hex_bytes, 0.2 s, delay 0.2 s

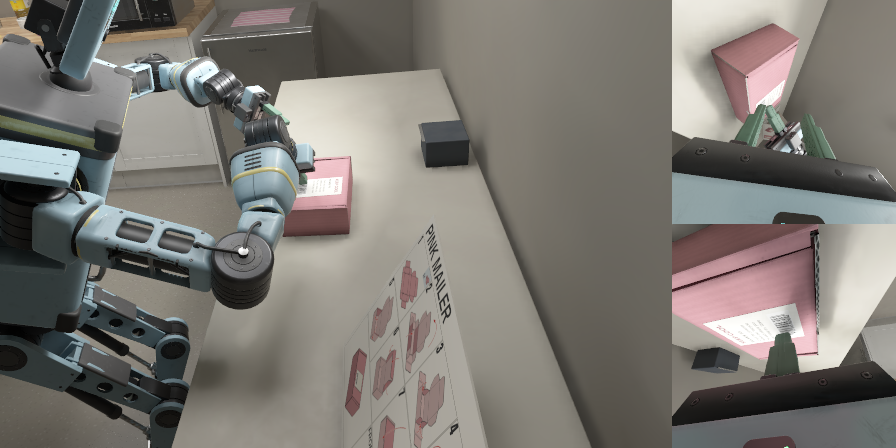R -133 605 1059, 19 80 56, -98 13 14, 0. L -188 546 1192, 71 39 -59, 47 -88 -2, 50. Base. Camera 1537, -5 57 82, 100 9 0

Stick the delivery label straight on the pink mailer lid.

809804806800800800FEC8008008008008008008B2800800800
